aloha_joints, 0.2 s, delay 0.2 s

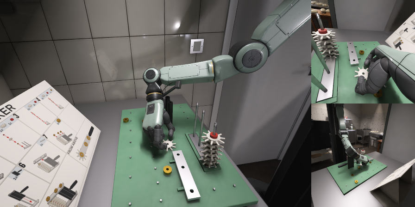R joints 10 31 51 42 -94 -67, 597 62 39, -38 18 -91, 43 90 0, 26, tips 22 25 128, 22 88 131, 8 53 89, -13 48 79. Torso joints 816. Base. Camera 631 481 422, 2 -89 -46, -100 0 -4
[0.170, 0.546, 0.888, 0.734, -1.632, -1.177, 0.23, 0.022, 0.025, 0.128, 0.022, 0.088, 0.131, 0.008, 0.053, 0.089, -0.013, 0.048, 0.079, 0.816, 0.000, 0.000, 0.000]

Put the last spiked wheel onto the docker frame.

[0.173, 0.546, 0.859, 0.736, -1.599, -1.184, 0.20, 0.022, 0.027, 0.128, 0.022, 0.084, 0.130, 0.008, 0.052, 0.089, -0.013, 0.049, 0.078, 0.816, 0.000, 0.000, 0.000]
